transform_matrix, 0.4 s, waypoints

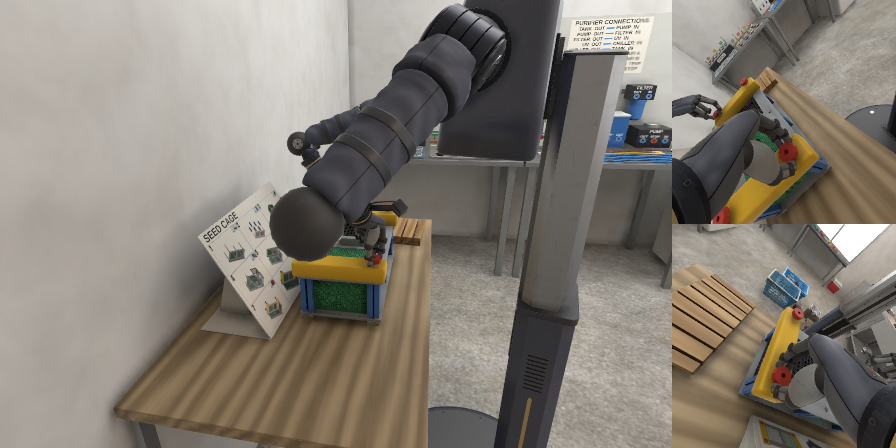R 514 -214 182, 0 0 -100, -98 -18 0, 23, tips 15 27 124, 24 64 125, 6 66 125, -10 40 58, -21 40 53. L 263 70 183, 0 0 -100, -3 100 0, 24, tips 15 -25 124, 24 -65 126, 6 -63 125, -10 -40 60, -21 -41 54. Base. Camera -70 875 647, 43 -81 -40, -89 -46 -3
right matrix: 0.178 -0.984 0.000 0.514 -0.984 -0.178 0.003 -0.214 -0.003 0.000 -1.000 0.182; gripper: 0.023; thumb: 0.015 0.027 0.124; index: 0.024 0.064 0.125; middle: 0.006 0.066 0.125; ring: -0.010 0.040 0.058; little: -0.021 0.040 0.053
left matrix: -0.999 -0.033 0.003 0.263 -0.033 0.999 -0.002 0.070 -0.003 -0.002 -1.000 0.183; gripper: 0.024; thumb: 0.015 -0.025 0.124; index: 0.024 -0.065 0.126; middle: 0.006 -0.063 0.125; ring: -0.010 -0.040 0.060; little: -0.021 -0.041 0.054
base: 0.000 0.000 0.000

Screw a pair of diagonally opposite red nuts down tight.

right matrix: -0.607 -0.795 0.000 0.514 -0.795 0.607 0.001 -0.214 -0.001 0.001 -1.000 0.181; gripper: 0.009; thumb: 0.016 0.039 0.121; index: 0.023 0.059 0.124; middle: 0.006 0.059 0.123; ring: -0.010 0.041 0.057; little: -0.021 0.040 0.052
left matrix: -0.802 0.597 0.003 0.263 0.597 0.802 -0.003 0.070 -0.004 -0.001 -1.000 0.183; gripper: 0.009; thumb: 0.015 -0.036 0.122; index: 0.022 -0.057 0.124; middle: 0.006 -0.059 0.124; ring: -0.010 -0.042 0.057; little: -0.021 -0.042 0.051
